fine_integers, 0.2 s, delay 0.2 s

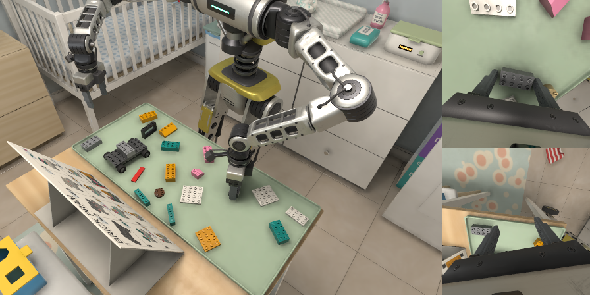R 450 -280 113, 0 0 -100, -89 -46 0, 74. L 318 297 24, 0 0 -100, -86 -51 0, 75. Base. Camera 789 657 787, -52 -48 -71, -71 71 4
44976,-27950,11298,26797,-16378,-12,7354,31802,29705,2398,-27264,15519,27,7500,0,0,0

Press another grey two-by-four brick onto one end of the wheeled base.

44949,-27949,11293,26794,-16381,-12,7353,31803,29703,2401,-27331,15401,25,5300,-5,7,1
